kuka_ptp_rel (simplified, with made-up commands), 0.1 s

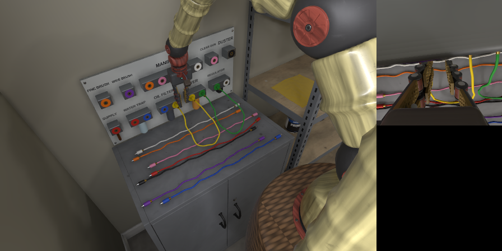R joints -8 39 26 71 -2 34 6, 751 104 176, 16 0 -99, 6 -100 1, 23. Torso joints 461. Base. Camera -45 309 781, 71 -19 -68, -36 -93 -11

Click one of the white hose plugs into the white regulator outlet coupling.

PTP_REL {A1 1.22, A2 -0.19, A3 0.08, A4 0.12, A5 -0.35, A6 0.00, A7 3.02}
